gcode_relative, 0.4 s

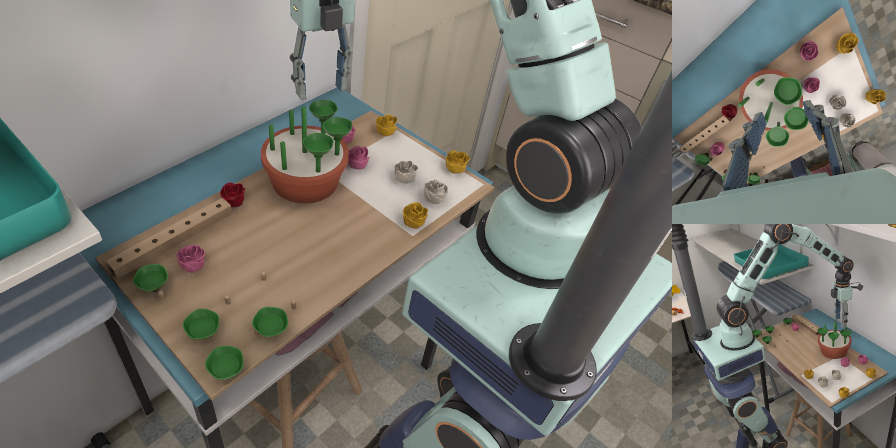R 541 -87 1011, 0 0 -100, -32 -95 1, 68. Base. Camera -146 531 1586, 50 -49 -72, -67 -74 3

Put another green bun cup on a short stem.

G91 G1 X-53.6 Y71.7 Z-7.4 A0.0 B0.0 C4.9 S67.9
